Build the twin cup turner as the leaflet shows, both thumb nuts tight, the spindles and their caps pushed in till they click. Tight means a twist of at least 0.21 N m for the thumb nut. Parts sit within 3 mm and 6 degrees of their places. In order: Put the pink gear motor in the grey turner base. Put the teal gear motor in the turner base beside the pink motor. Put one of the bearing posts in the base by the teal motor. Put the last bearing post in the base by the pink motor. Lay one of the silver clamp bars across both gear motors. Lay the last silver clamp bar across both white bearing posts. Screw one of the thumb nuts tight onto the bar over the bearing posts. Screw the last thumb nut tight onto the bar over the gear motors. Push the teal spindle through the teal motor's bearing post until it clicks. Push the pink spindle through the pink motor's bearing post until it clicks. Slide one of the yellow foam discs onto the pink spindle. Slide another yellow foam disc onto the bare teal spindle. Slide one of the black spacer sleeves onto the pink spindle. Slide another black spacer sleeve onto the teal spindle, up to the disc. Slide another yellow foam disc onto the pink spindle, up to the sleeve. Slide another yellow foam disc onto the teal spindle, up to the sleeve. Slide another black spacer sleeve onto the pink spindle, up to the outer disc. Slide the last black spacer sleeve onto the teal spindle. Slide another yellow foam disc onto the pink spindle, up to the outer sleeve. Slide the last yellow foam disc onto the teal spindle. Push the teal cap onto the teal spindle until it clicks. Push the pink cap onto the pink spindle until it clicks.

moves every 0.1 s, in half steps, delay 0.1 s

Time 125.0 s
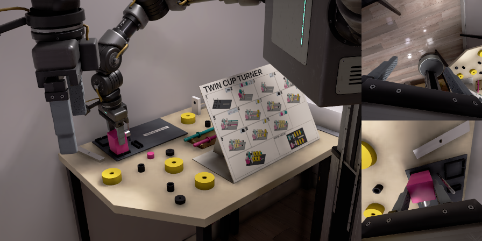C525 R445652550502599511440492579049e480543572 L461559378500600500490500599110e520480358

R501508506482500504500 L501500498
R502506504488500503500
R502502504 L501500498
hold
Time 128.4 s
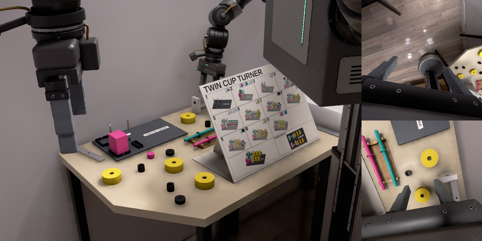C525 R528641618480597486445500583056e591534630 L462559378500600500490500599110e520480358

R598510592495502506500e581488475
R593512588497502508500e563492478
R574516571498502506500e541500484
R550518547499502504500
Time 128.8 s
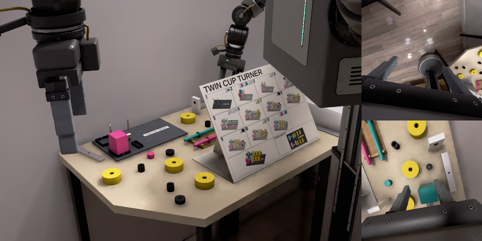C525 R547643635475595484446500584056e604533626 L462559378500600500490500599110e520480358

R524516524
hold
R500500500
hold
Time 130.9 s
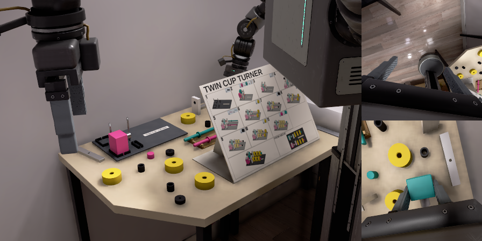C525 R550655639474595483446500584049e601540627 L461559378500600500490500599110e520480358

R500500500500500500490
R500500500500500500490
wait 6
R500502500
hold
hold
hold
R494482498e511494496
R487458495e512478497
R464432482500498503500e511464499
R439418467e502460501 Le500500500
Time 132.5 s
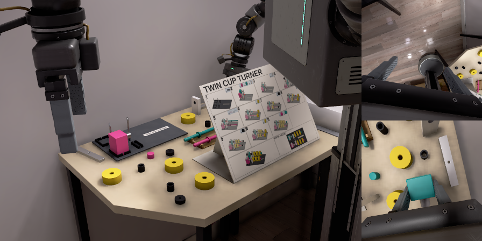C525 R548650638474595483446500584049e602536626 L461559378500600500490500599110e520480358

R412416454501498506500
R397426447
R389440444499498504500e455494515
R386450441499496504500e441504520
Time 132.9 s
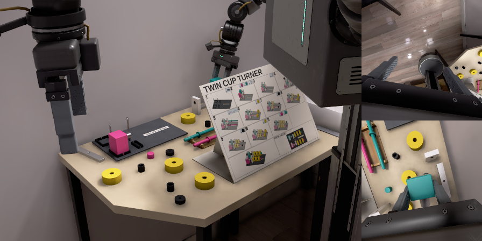C525 R530634629472595484445498583049e597532628 L462559378500600500490500599110e520480358

R383458439501496506500e428508520
R381464435501498506500e413508521
R379470433501498506500e402510518
R382476433e393506513
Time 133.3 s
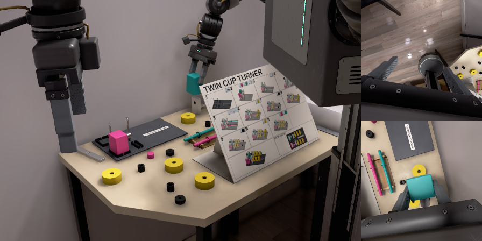C525 R507627616469594483443496582049e581533632 L462559378500600500490500599110e520480358

R379482433501498506500e384506506
R379488433501498506500e379504499
R381494432501498506500
R381500432501498506500
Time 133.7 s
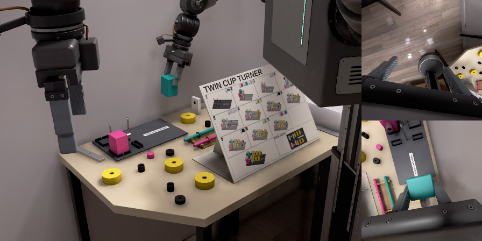C525 R483624603467593483442494581049e556534632 L461559378500600500490500599110e520480358

R382506430501498506500
R383512432501498506500
R387522430
R387532430501498506500e376512444
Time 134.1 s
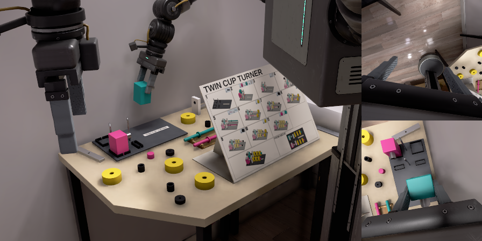C525 R459626589464592483441492581049e530536625 L461559378500600500490500599110e520480358

R393548432501498506500
R400558437501498506500
R422574444499498504500
R442578457
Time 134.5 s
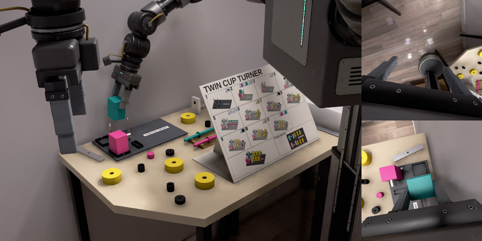C525 R437636575462591483440490580049e509542612 L461559378500600500490500599110e520480358

R469566475502500504500
R486542492
R499518502
hold
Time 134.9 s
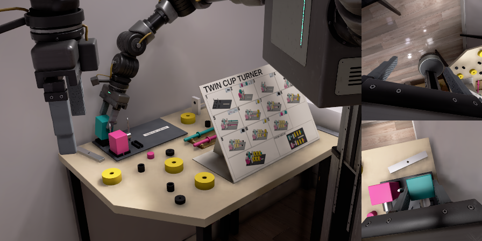C525 R431648571460590483440489580049e503548606 L461559378500600500490500599110e520480358

hold
hold
hold
R502506501
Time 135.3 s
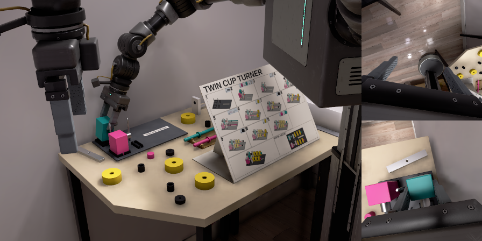C525 R431648571460590483440489580049e503548606 L461559378500600500490500599110e520480358

R503512502
R507512501
R508508499498500499500
R506506499498500493500
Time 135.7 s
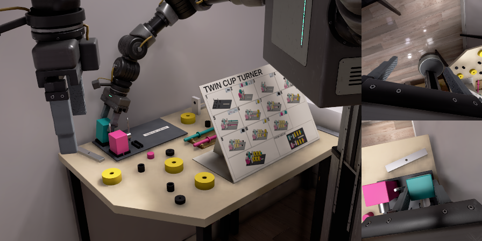C525 R432651571460590483440489580049e504550606 L461559378500600500490500599110e520480358

R499506502498500486500
R496510502499500482500
R494512501499500479500
R494508501499500482500
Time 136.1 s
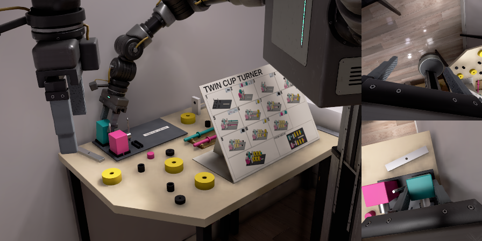C525 R431652571469593481440496580049e499550601 L461559378500600500490500599110e520480358

R497504500
R497502500501500496500
hold
hold
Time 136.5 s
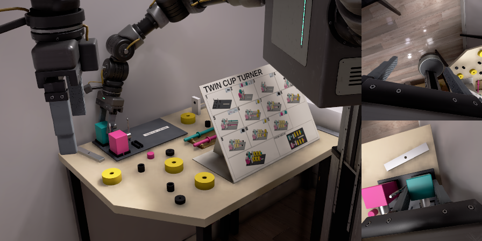C525 R430653571476595481440500580049e496550597 L462559378500600500490500599110e520480358

hold
R500502500500500500510
R500502500500500500507
hold
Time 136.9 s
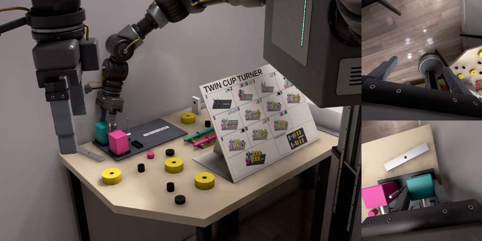C525 R430653571476595481440500580058e496550598 L462559378500600500490500599110e520480358

hold
hold
hold
hold
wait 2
